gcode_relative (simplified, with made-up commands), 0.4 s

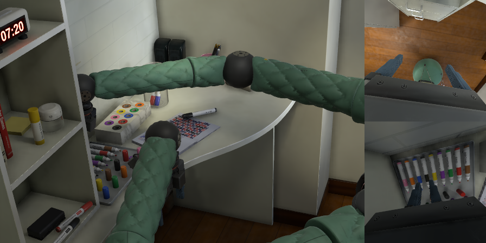R 1020 21 868, 20 1 -98, 7 -100 0, 21. L 613 188 865, 0 0 -100, 0 -100 0, 110. Base. Camera 9 1191 1768, 42 -77 -49, -89 -45 -7

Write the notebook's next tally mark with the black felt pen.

T1 G91 G1 X9.4 Y-0.7 Z-44.8
